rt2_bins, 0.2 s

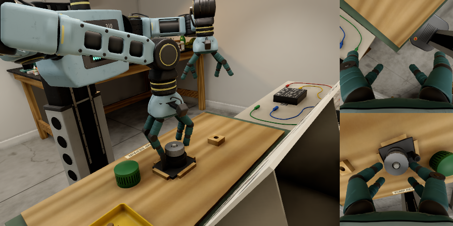R 441 -169 63, 0 0 -100, -56 -83 0, 54, tips 19 -35 131, 19 35 132, -19 35 131, -19 -35 131. L 428 153 158, 0 -1 -100, -91 -42 0, 112, tips 19 83 123, 19 -82 123, -19 -39 131, -19 38 131. Base. Camera 702 -604 346, -47 80 -37, 88 46 -10

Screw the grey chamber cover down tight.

0 128 128 128 128 128 128 132 128 128 128 128 128 128 128 128 128 128 128 128 128 128 128 128 128 128 0 128 128 128 128 128 128 128 128 128 128 128 128 128 128 128
